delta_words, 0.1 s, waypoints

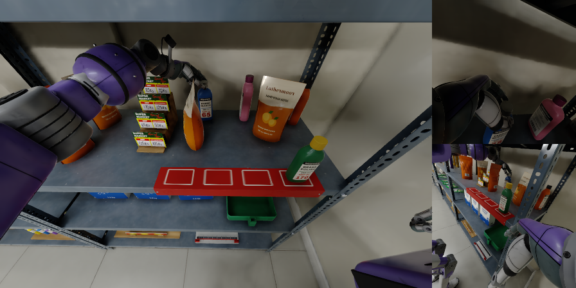R 443 324 42, -30 94 -17, -48 0 87, 96, tips 15 -12 123, 21 106 124, 4 106 125, -13 107 122. L -51 225 568, 75 66 5, 6 0 -100, 33, tips 15 -23 124, 23 -71 126, 6 -70 125, -10 -40 66. Base. Head -8 44. Camera 389, 0 70 72, 100 0 0

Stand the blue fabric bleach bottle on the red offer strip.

R right 1 up 1 tipaway 0t500500500r500500500 L left 1 close 22t500496500i500507500m500507500r500500500
